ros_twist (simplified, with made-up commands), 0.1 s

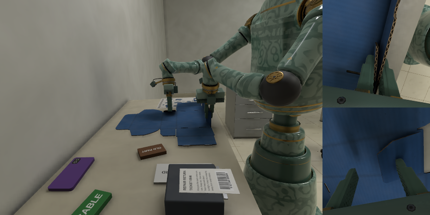R 549 -60 43, 0 26 -96, -4 -96 -26, 60. L 380 72 44, 0 -21 -98, -100 3 -1, 9. Base. Camera 549 874 349, 5 -95 -30, -100 -2 -7

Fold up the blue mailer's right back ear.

right_twist: {linear: {x: 0.001, y: 0.008, z: -0.055}, angular: {x: 0.00, y: 0.00, z: 0.00}}
right_gripper: {position: 0.060}
left_twist: {linear: {x: 0.000, y: 0.000, z: 0.000}, angular: {x: 0.00, y: 0.00, z: 0.00}}
left_gripper: {position: 0.004}
cmd_vel: {linear: {x: 0.000, y: 0.000}, angular: {z: 0.00}}
